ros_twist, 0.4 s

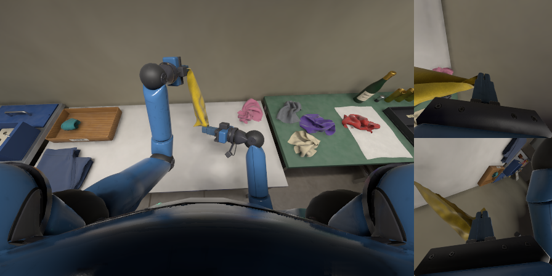R 453 5 323, 42 85 -31, -69 52 51, 2. L 653 93 495, 85 -28 -44, 47 3 88, 2. Base. Head 0 60. Camera 99 -6 861, 50 0 -87, 0 -100 0

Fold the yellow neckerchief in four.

right_twist: {linear: {x: -0.004, y: 0.009, z: -0.001}, angular: {x: 0.00, y: 0.00, z: 0.00}}
right_gripper: {position: 0.003}
left_twist: {linear: {x: -0.004, y: 0.008, z: 0.001}, angular: {x: 0.00, y: 0.00, z: 0.00}}
left_gripper: {position: 0.000}
cmd_vel: {linear: {x: -0.001, y: 0.003}, angular: {z: 0.003}}
head: {pan: 0.00, tilt: 0.00}
